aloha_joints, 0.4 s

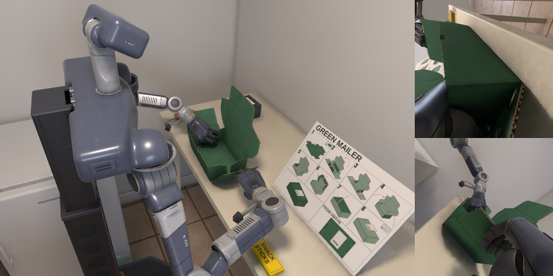R joints 75 43 -83 96 111 -74 -89, 415 -114 79, 23 55 -80, -12 83 54, 41, tips 15 18 124, 21 75 126, 5 74 125, -13 75 122, -27 77 110. L joints 93 64 -110 107 100 -36 -114, 450 244 26, 73 -2 -68, 7 100 5, 0, tips 15 -39 124, 21 -52 126, 4 -50 124, -12 -47 121, -28 -49 110. Torso joints 625. Base. Camera -25 -803 881, 32 74 -59, 92 -38 2
[1.630, 1.125, -1.912, 1.875, 1.739, -0.631, -1.988, 0.00, 0.015, -0.039, 0.124, 0.021, -0.052, 0.126, 0.004, -0.050, 0.124, -0.012, -0.047, 0.121, -0.028, -0.049, 0.110, 1.303, 0.744, -1.442, 1.681, 1.929, -1.283, -1.562, 0.43, 0.015, 0.018, 0.124, 0.021, 0.075, 0.126, 0.005, 0.074, 0.125, -0.013, 0.075, 0.122, -0.027, 0.077, 0.110, 0.625, 0.000, 0.000, 0.000]

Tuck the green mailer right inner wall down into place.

[1.621, 1.120, -1.913, 1.863, 1.746, -0.641, -1.991, 0.00, 0.021, -0.078, 0.101, 0.018, -0.026, 0.113, 0.005, -0.042, 0.120, -0.011, -0.042, 0.119, -0.028, -0.049, 0.110, 1.183, 0.683, -1.422, 1.671, 1.973, -1.197, -1.574, 0.61, 0.015, 0.009, 0.124, 0.021, 0.084, 0.126, 0.004, 0.085, 0.125, -0.013, 0.085, 0.122, -0.027, 0.087, 0.109, 0.624, 0.000, 0.000, 0.000]
